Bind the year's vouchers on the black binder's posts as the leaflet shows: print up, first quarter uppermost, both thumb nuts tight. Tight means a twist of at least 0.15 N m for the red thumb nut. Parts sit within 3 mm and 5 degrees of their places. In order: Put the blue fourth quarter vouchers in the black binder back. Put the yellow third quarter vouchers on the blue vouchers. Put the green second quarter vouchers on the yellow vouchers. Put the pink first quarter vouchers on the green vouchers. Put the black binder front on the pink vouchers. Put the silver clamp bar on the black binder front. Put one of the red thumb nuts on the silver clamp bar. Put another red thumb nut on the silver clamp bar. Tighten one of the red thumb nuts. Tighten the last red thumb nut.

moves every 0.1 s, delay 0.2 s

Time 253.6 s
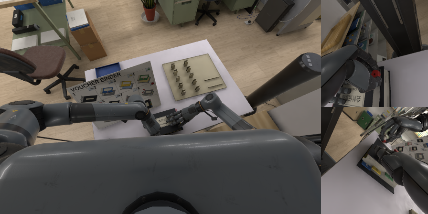C568 R537695305477597494408476470028t558603574i533643597m506653601r478645597e594610251 L489680285500600501439500579015t518466622i525435624m506435623r487460563e404591279 E496568

Rm499477519 L502499500500559500500m500511496r500500497
Rm499477519 L502500500500559500500t501478492i499511497m500510496
Rm499477519 L502500499500559501500t501479492i499510497r500499498
Rm499477519 L502500499500559501500t501481492i499509497m500509496r500499498e542490516
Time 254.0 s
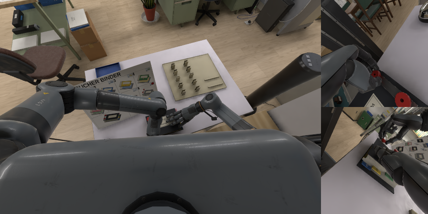C568 R536695306477597494408476470028t558603574i533643596m506653601r478645597e594610252 L490680285501600500523499597015t518467622i525436624m506436624r487460560e423590294 E496568

Rm499477519 L502500499500559500500t501482493m500509497
Rm499477519 L501500498500559500500m500508497r500499499
Rm499477519 L501500498500552501500m500509497
Rm499477519 L500500499500530501500t500481493r500499499
